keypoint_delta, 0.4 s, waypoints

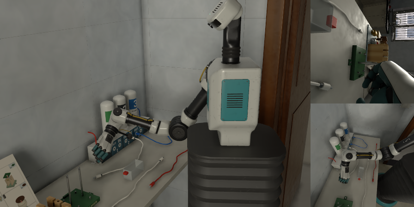R -312 728 1313, -68 72 -14, 21 0 -98, 11, tips 17 29 106, 17 65 108, 7 44 75, -10 41 66, -21 39 60. Base. Camera 1646, -1 33 95, 100 4 0

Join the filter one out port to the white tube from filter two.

R494502499502502495500502504t500500500i500499500m500500500r500500500l500500499 B500500500
